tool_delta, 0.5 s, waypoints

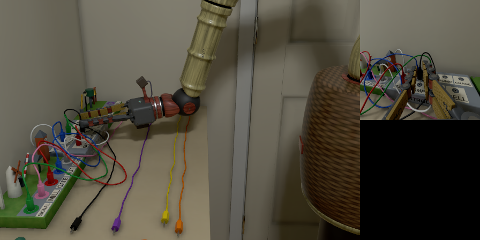R -256 352 901, -97 11 -22, -22 0 98, 13. Base. Camera 433, 0 36 93, 100 1 0

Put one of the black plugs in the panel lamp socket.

R500497498500500500488 B500500500
